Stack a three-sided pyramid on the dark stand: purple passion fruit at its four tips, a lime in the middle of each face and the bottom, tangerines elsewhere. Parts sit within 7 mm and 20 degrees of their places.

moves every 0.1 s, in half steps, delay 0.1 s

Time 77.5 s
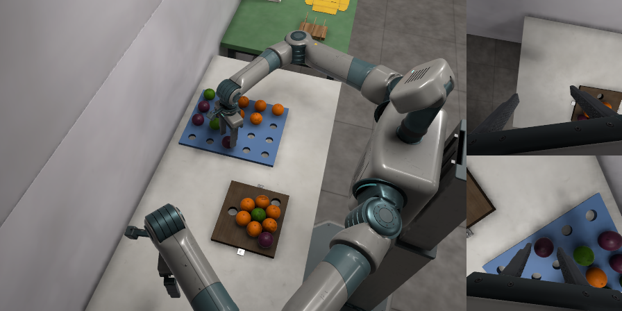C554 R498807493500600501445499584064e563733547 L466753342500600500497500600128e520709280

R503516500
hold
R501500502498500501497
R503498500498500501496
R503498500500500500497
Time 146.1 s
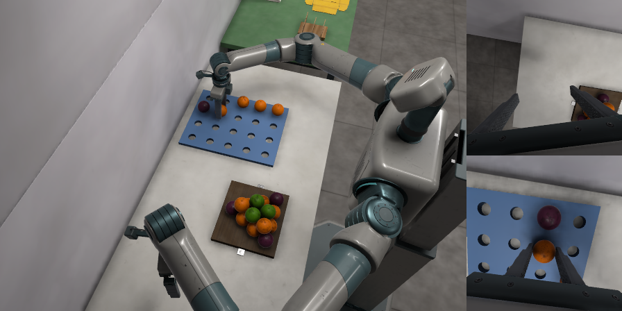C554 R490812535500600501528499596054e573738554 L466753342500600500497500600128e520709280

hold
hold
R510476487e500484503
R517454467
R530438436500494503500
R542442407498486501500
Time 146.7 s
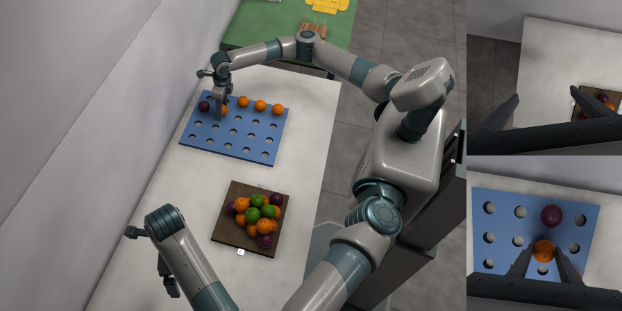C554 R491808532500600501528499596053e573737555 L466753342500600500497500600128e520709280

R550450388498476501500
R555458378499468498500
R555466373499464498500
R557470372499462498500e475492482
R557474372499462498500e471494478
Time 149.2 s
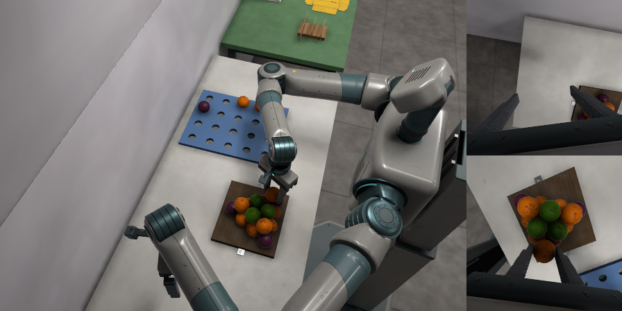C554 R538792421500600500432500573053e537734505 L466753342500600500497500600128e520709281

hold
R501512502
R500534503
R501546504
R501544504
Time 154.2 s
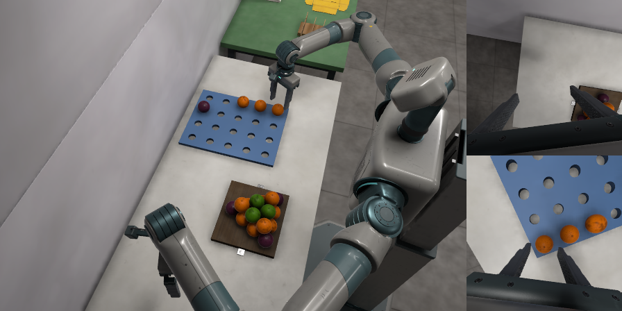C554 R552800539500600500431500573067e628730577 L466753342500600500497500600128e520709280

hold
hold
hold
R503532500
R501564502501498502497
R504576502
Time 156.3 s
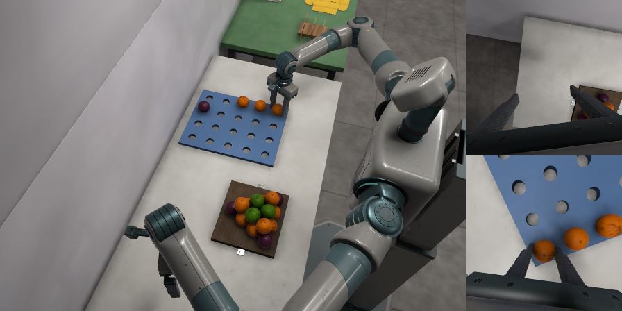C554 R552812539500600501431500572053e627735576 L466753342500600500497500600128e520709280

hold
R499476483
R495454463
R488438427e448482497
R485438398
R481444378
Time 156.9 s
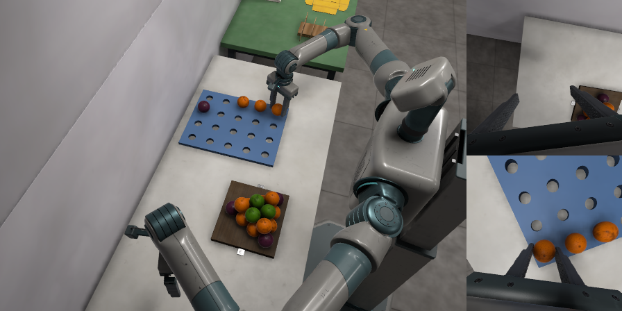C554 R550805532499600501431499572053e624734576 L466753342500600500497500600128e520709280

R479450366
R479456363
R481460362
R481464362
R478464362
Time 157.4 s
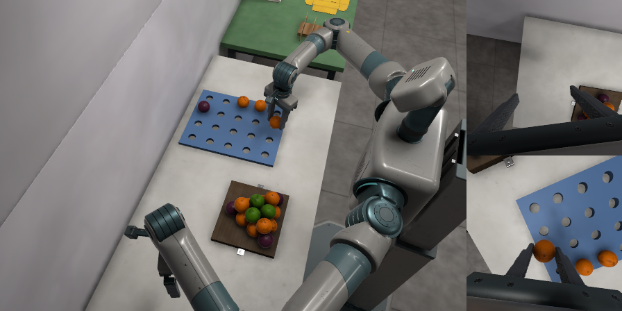C554 R546796505500600501431499572053e602734571 L466753342500600500497500600128e520709280

R478466362
R480468361e364492418
R480468361e369488412
R480468361
R480470361
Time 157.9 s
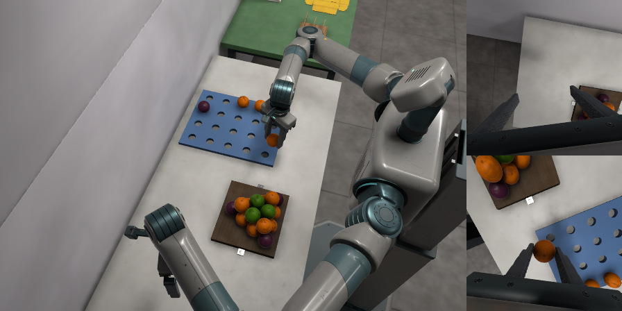C554 R541790476500600501431499572053e574733556 L466753342500600500497500600128e520709280

R480470361
R478472359e394452386
R477472360e403444381
R478474362498502501500
R480476361
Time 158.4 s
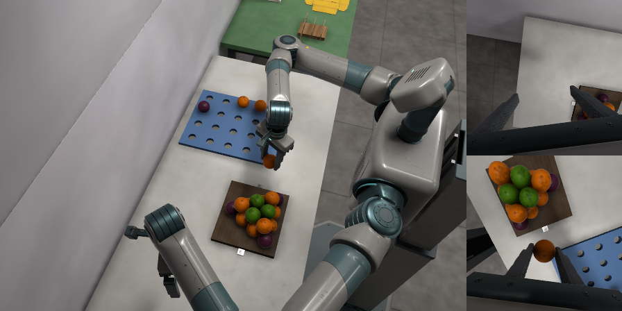C554 R536785451500600501431499572053e550726533 L466753342500600500497500600128e520709280

R480476361
R478478359
R478482359
R478488362
R482498376
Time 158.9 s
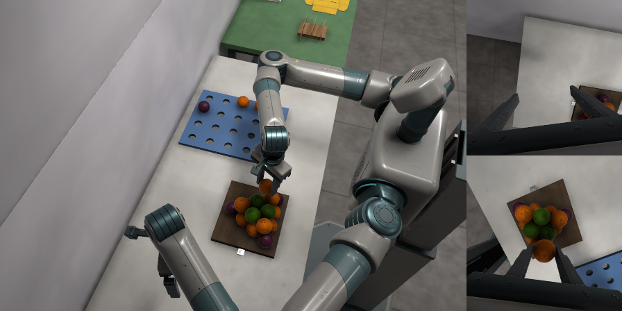C554 R531780419500600501431499573053e536721505 L466753342500600500497500600128e520709281

R486508399
R491508437
R497506469
hold
hold
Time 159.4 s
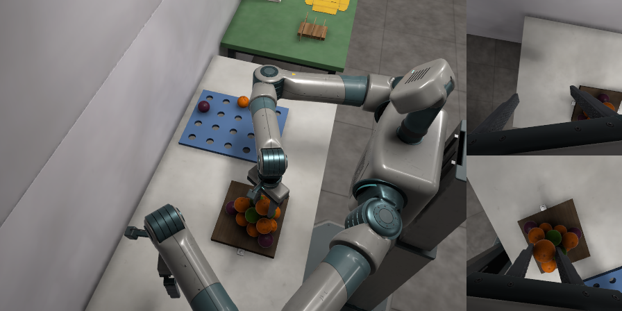C554 R528781403500600501431499573053e531721487 L466753341500600500497500600128e520709281

hold
hold
hold
hold
R503498503
hold
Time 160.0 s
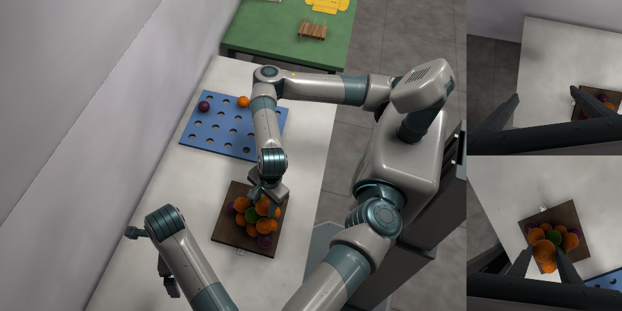C554 R528781403500600501431499573053e531721487 L466753341500600500497500600128e520709281

R503498503
hold
hold
R504518502
R504538502499498498500
R504548502
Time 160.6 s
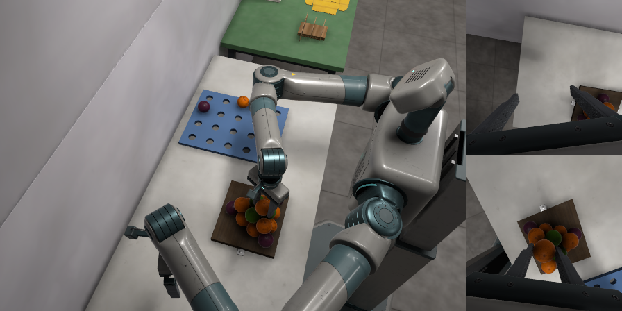C554 R528783403500600501431499573053e531722487 L466753342500600500497500600128e520709281

R504538502
R503522503
hold
hold
hold
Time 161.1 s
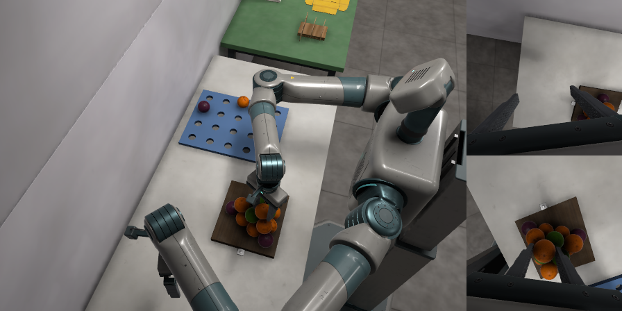C554 R528789403500600500431500572053e532727488 L466753342500600500497500600128e520709281

R503498500498500501514
hold
hold
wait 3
R502470506
R503442516500502500500
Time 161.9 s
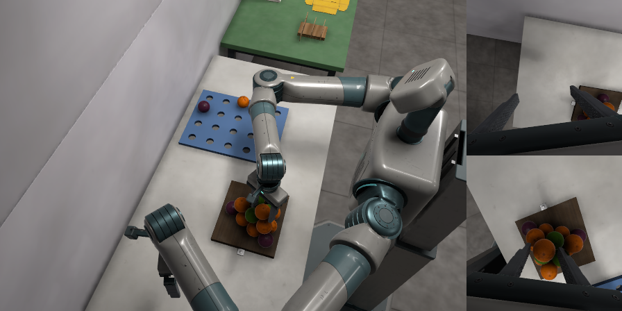C554 R528789403500600499431500572067e532727488 L466753342500600500497500600128e520709281

R505416543500506500500
R505414574503512500500
R508428606502520499500
R507450627502526499500
R508474637500530500500
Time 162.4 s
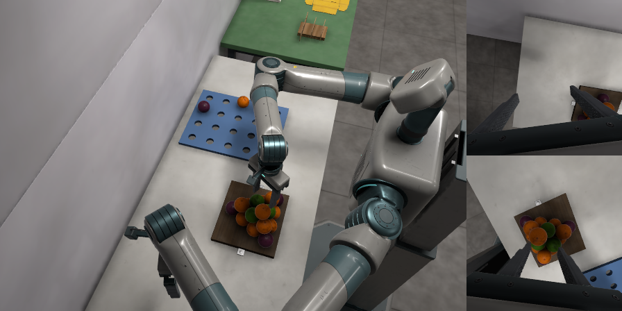C554 R528777410500600500434500575067e533719497 L466753341500600500497500600128e520709281

R507490643500532500500
R507502643502532499500
R507510643502532499500
R509516641502530499500
R509520641502530499500
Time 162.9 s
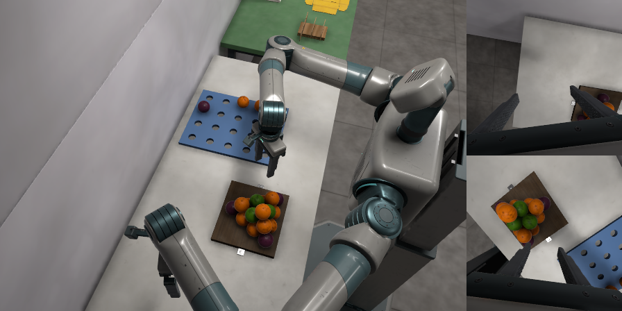C554 R529773438500600499451500587067e544718524 L466753342500600500497500600128e520709280

R509524641502530499500
R508526640502532499500
R508530640503532500500
R508530640501532502500
R508532640501530502500
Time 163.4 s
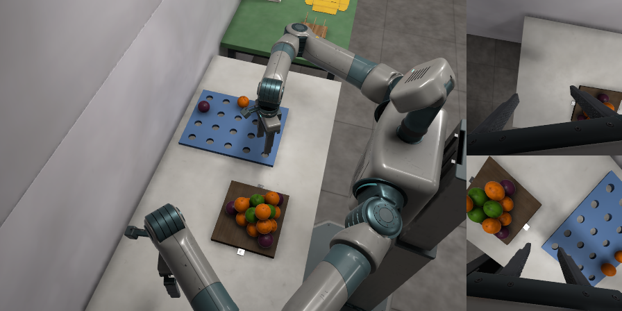C554 R530778466501600500471501596067e562723547 L466753342500600500497500600128e520709280

R508534640500530500500
R506534638502532499500e602512569
R508536637502532499500
R508536637503532500500
R508536640501530502500
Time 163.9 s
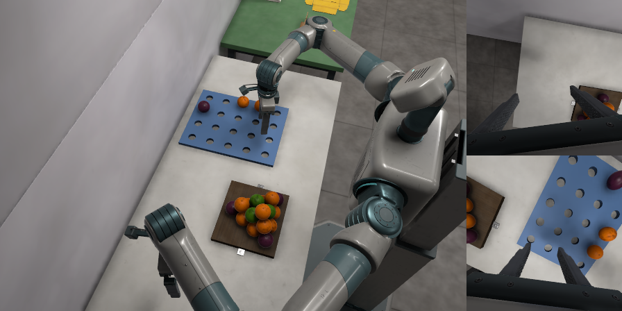C554 R531785497501600500495500600067e584726563 L466753342500600500497500600128e520709280

R508536640501530502500
R508538640501532502500
R508538637501532502500
R508538634501530502500
R506538620503524500500e555504516
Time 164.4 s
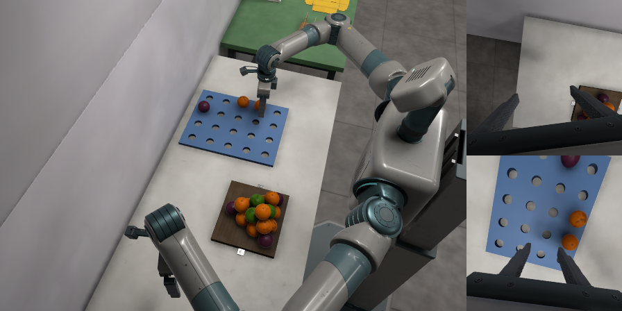C554 R532793525501600500517500599067e603729572 L466753342500600500497500600128e520709280

R507536599503516500500
R505526561503510500500
R503512531
hold
R501498502500500500500
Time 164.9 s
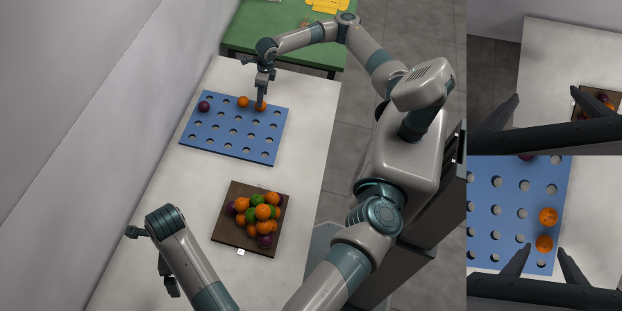C554 R533800544501600500529499596067e612730574 L466753342500600500497500600128e520709280

hold
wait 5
R502498499
hold
hold
R502532499
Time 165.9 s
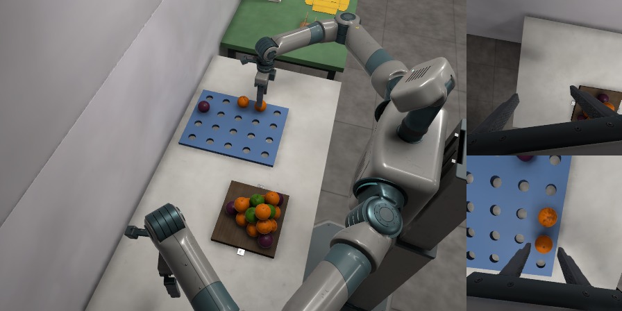C554 R533800544501600500529499596067e612730574 L466753342500600500497500600128e520709280

R502562499500500503497
R502576499
R502562499500500503497
R502536499
hold
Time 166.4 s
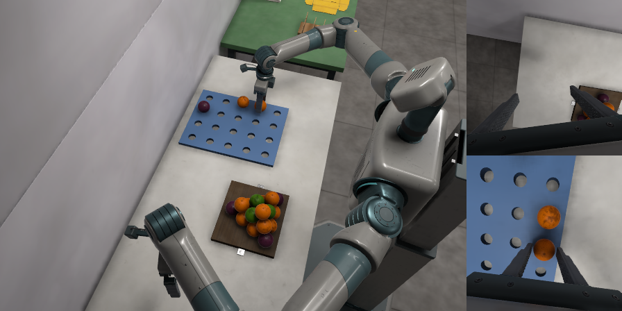C554 R533811543500600500529500596061e612735574 L466753342500600500497500600128e520709280

hold
R503500500500500500497
hold
R503498500500500500497
hold
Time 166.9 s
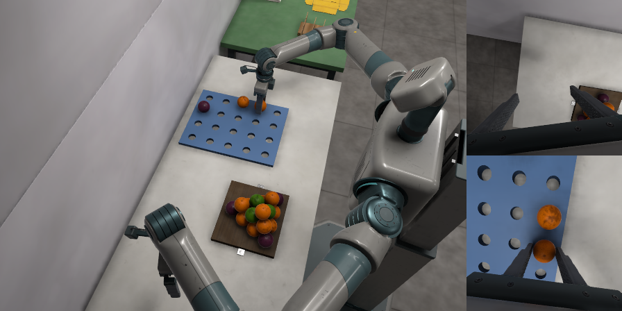C554 R533812543500600500529500596058e612736574 L466753342500600500497500600128e520709280

R502498499500500500497
hold
hold
hold
R500474484
R498452463
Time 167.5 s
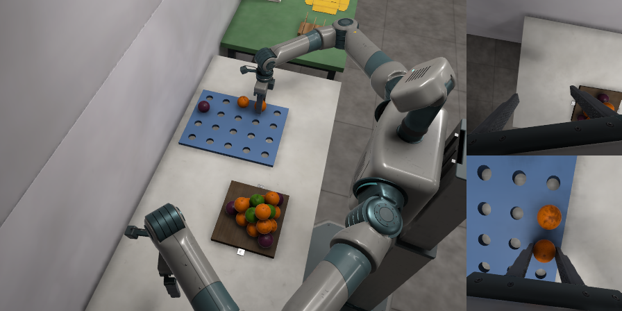C554 R533812543500600500529500596053e612736574 L466753342500600500497500600128e520709280

R494434424
R491434393e442478486
R487442370
R487448360
R487456357
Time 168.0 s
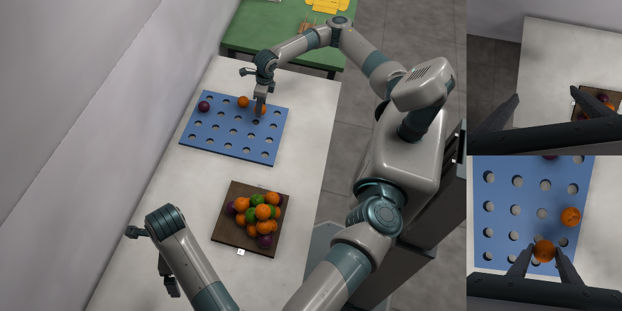C554 R531800526500600501529500596053e604732572 L466753342500600500497500600128e520709280

R487458357
R487460354
R487462354
R487464354e388492432
R487464354e386484423
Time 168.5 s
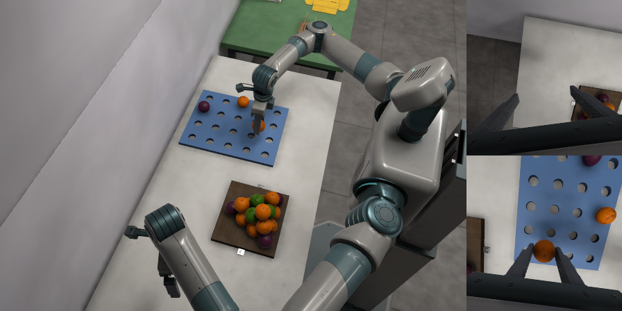C554 R528793496500600501529499596053e584732563 L466753342500600500497500600128e520709280

R487466354
R489466353
R487468354
R489468353
R487470354
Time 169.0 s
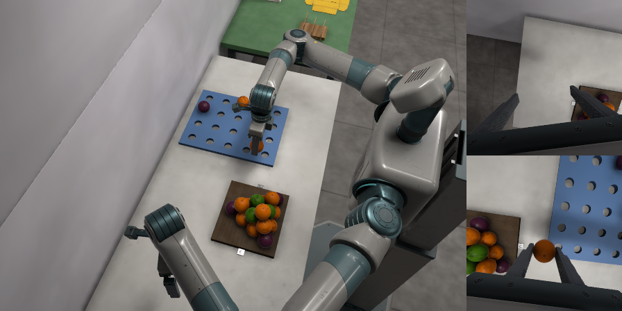C554 R524786466500600501529499596053e561729545 L466753342500600500497500600128e520709280

R488472351
R488474351
R488476351
R486480353
R489486356
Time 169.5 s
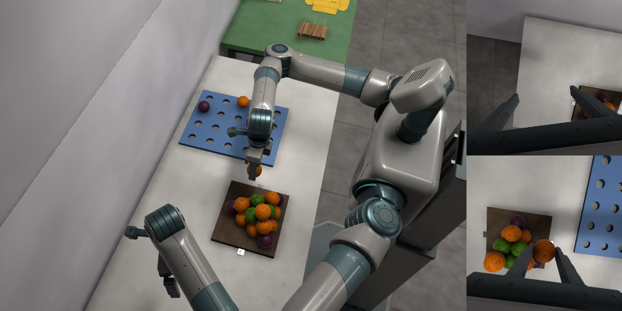C554 R522781439500600501529499596053e542726520 L466753342500600500497500600128e520709281

R490496370
R492506394
R496508433
R499506467
hold
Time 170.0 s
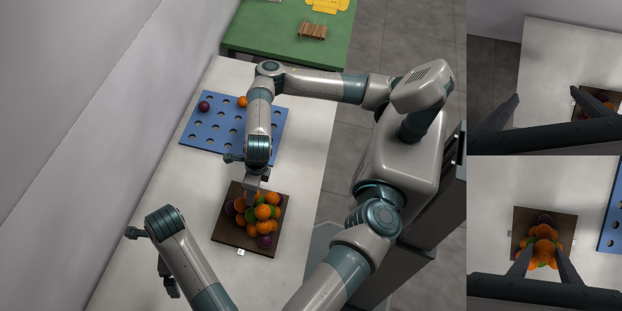C554 R519781413500600501529499596053e533725497 L466753341500600500497500600128e520709281

hold
R504498502498498501500
hold
hold
hold
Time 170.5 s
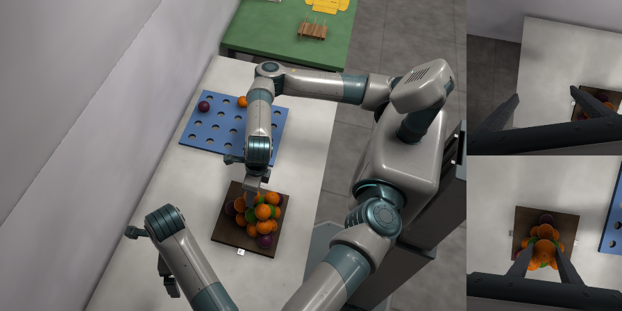C554 R519781413500600500528500596053e533725496 L466753342500600500497500600128e520709281

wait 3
R503498503
hold
hold
R503520500500502500500
R503540500
R503548500
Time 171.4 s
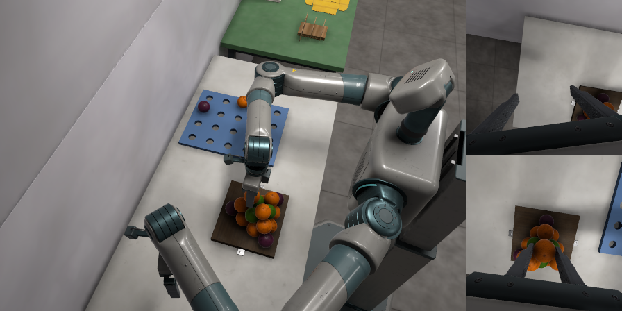C554 R519783413500600500528500596053e533725496 L466753342500600500497500600128e520709281

R503538500
R503522500500500500500
hold
hold
hold
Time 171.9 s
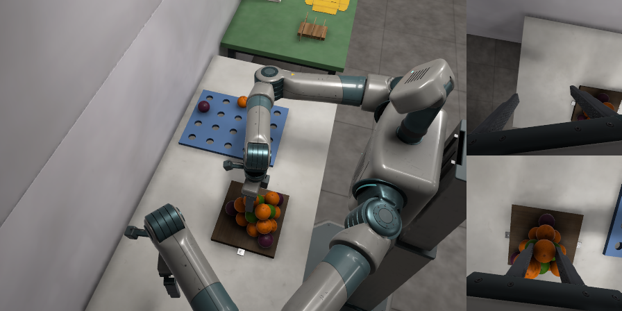C554 R519789413500600500529500596053e534730496 L466753342500600500497500600128e520709281

hold
R503498500500500500514
hold
hold
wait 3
R502470506
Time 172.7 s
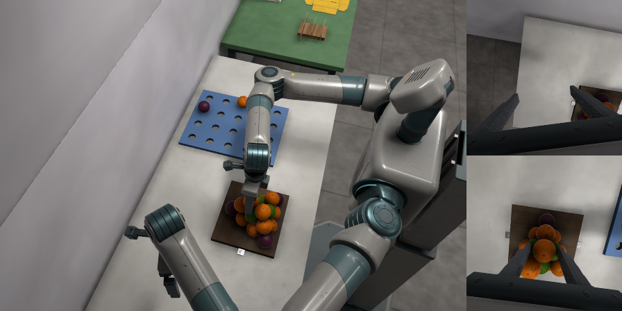C554 R519789413500600500529500596067e534730496 L466753342500600500497500600128e520709281

R502440512
R501408533e502434524
R501398557e512402552 Le498494501
R499408589e524404582
R499430613
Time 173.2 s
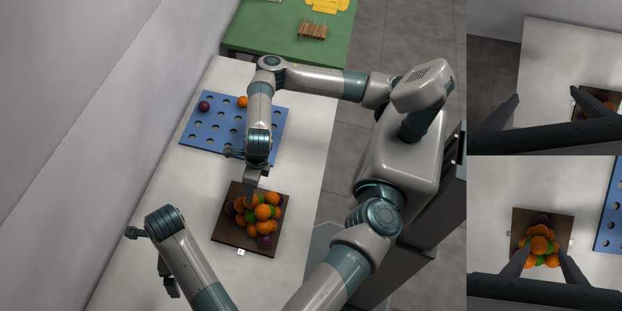C554 R519776418500600500529500596067e534721499 L466753341500600500497500600128e520709281

R500458631
R499478639
R499496642
R499508642
R498518640
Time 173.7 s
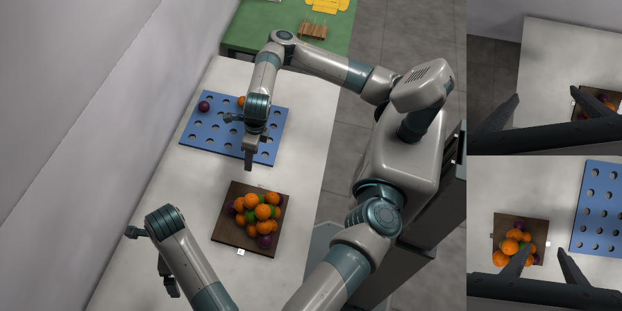C554 R518769445500600500529500596067e543713522 L466753342500600500497500600128e520709280

R499524639
R498528640
R499530639
R499534639
R498536638
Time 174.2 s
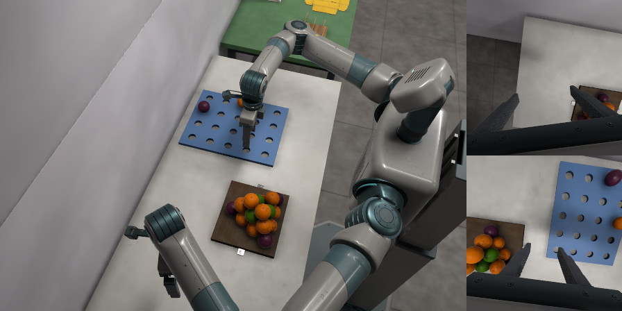C554 R517775473500600500529500596067e558718543 L466753342500600500497500600128e520709280

R498538638
R498540638e580518564
R498540638
R499540636
R499540636
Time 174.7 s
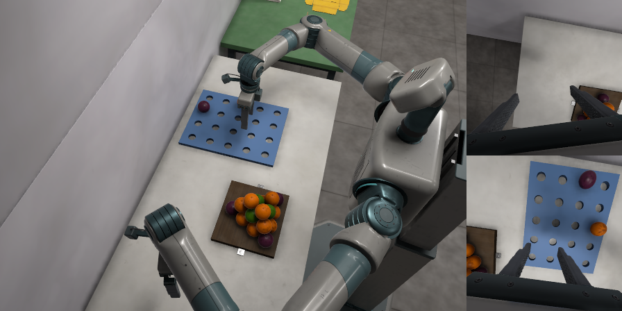C554 R516783501501600500529500596067e575723558 L466753342500600500497500600128e520709280

R498542635
R498542635
R498544635
R498544638e552510524
R498544635e545512520
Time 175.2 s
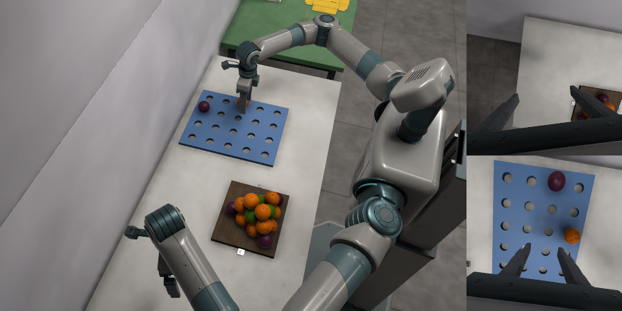C554 R515792528501600500529500596067e589727566 L466753342500600500497500600128e520709280

R498542619e534520513
R500540597
R500526560
R502514530
hold
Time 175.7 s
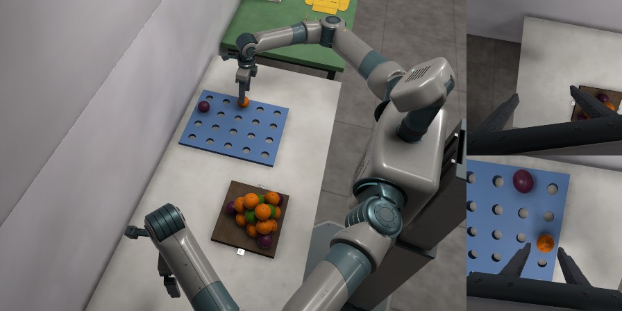C554 R514800548501600500529500596067e597730569 L466753342500600500497500600128e520709280

hold
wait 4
R502498499
hold
hold
R502532499498498501500
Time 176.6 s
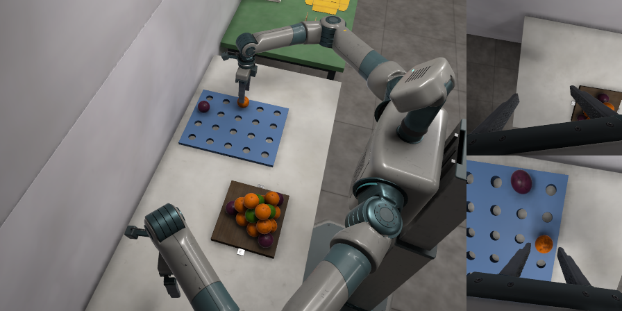C554 R514800549500600500529500596067e597731570 L466753342500600500497500600128e520709280

R499562498498498501497
R502574499
R500560500
R501536502500500500497
R503516500
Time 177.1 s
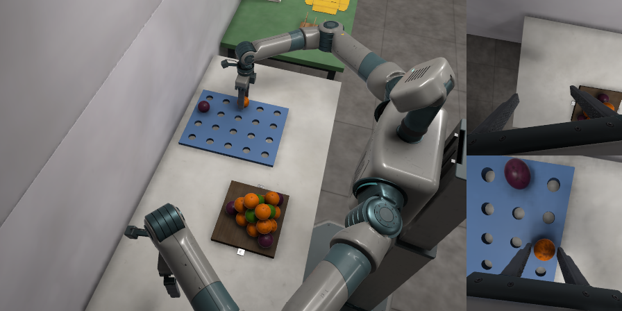C554 R514811549500600500528500596061e597736569 L466753342500600500497500600128e520709280

hold
R503500500501500502497
hold
R503498500500500500497
R503498500
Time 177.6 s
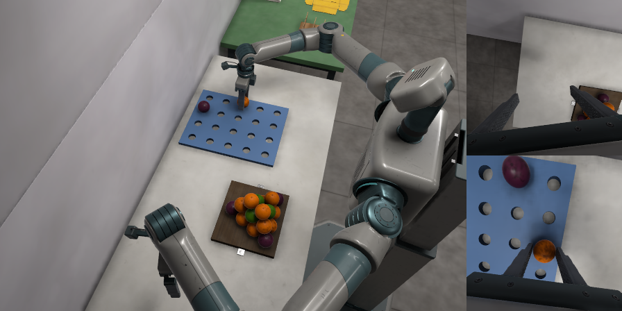C554 R514812549500600500528500596058e597737569 L466753342500600500497500600128e520709280

R503498500500500500497
hold
hold
hold
R504476483
R507454465
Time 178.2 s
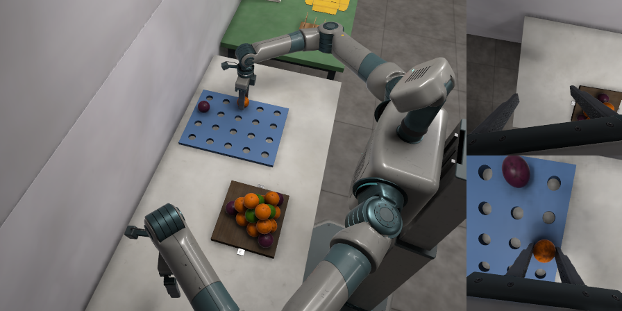C554 R514812549500600500528500596053e597737569 L466753342500600500497500600128e520709280

R510438431500494500500
R514436402500486500500
R518442378500478500500e467480489
R520450368500472500500e462482485
R522456367499468498500e451482479
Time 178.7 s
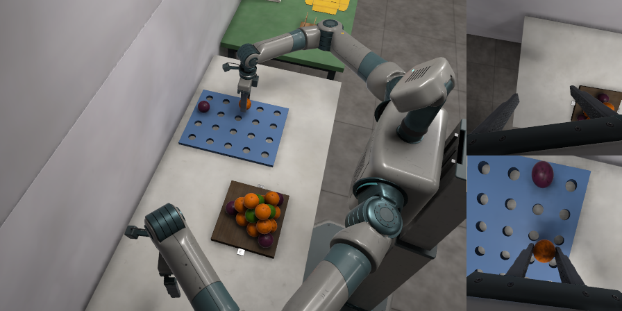C554 R516802535500600500522500598053e595733568 L466753342500600500497500600128e520709280

R520460366499466498500
R522464367499466498500
R522466364499466498500
R522466364499466498500
R521466363499466498500
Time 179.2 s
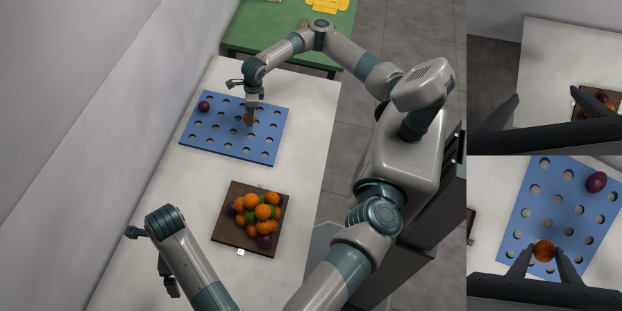C554 R520794508500600500499500600053e584731563 L466753342500600500497500600128e520708280

R521466363498466501500
R522468364498466501500
R522470364498466501500e415486430
R522470364499466498500
R522472364499466498500
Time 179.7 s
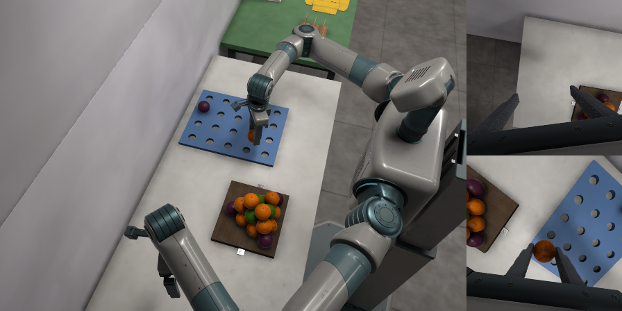C554 R523788480499600500476500597053e568729552 L466753342500600500497500600128e520708280

R523472363499466498500
R522474364500468500500
R522474361500466500500
R522478361498466501500
R522480361498466501500
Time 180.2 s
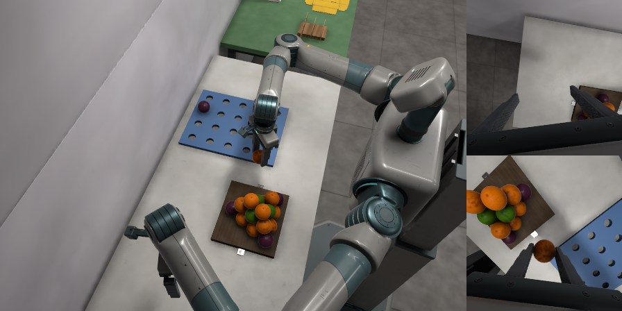C554 R527783454500600501456500590053e550726532 L466753342500600500497500600128e520708280

R523482363497466500500
R523486366499468498500
R520498381499474498500
R517508402500482500500
R513510437498490501500
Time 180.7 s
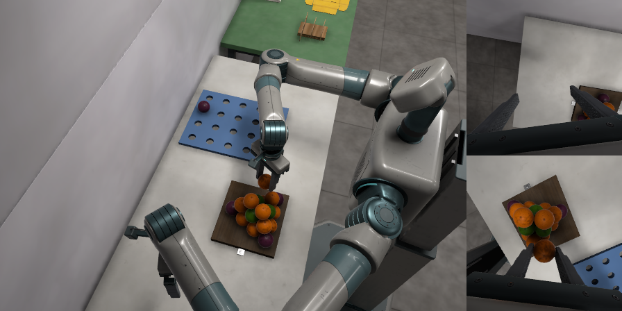C554 R531780424501600500434500575053e537723507 L466753341500600500497500600128e520708280

hold
hold
hold
hold
hold
